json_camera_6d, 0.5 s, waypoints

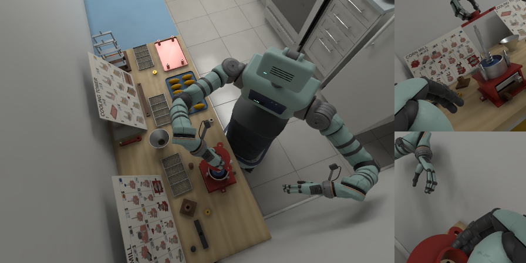R 86 105 771, 37 14 92, 55 76 -34, 31, tips 12 11 104, 17 54 105, 3 56 105. L 401 224 833, -29 10 95, 94 -18 31, 63, tips 12 -2 105, 18 -77 106, 3 -77 105. Base. Camera 1047, -3 -39 -92
{"right": {"position": [0.086, 0.105, 0.771], "rotation": [0.748, -0.631, -0.206, 0.552, 0.763, -0.336], "gripper": 0.031, "thumb": [0.012, 0.011, 0.104], "index": [0.017, 0.054, 0.105], "middle": [0.003, 0.056, 0.105]}, "left": {"position": [0.401, 0.224, 0.833], "rotation": [-0.200, -0.979, 0.044, 0.936, -0.177, 0.306], "gripper": 0.063, "thumb": [0.012, -0.002, 0.105], "index": [0.018, -0.077, 0.106], "middle": [0.003, -0.077, 0.105]}, "base": [0.000, 0.000, 0.000]}

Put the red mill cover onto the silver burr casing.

{"right": {"position": [0.098, 0.146, 0.854], "rotation": [0.733, -0.651, -0.195, 0.575, 0.747, -0.334], "gripper": 0.016, "thumb": [0.013, 0.039, 0.098], "index": [0.017, 0.038, 0.099], "middle": [0.003, 0.045, 0.101]}, "left": {"position": [0.401, 0.223, 0.833], "rotation": [-0.200, -0.979, 0.045, 0.936, -0.177, 0.306], "gripper": 0.063, "thumb": [0.012, -0.002, 0.105], "index": [0.018, -0.078, 0.105], "middle": [0.003, -0.077, 0.105]}, "base": [0.000, 0.000, 0.000]}
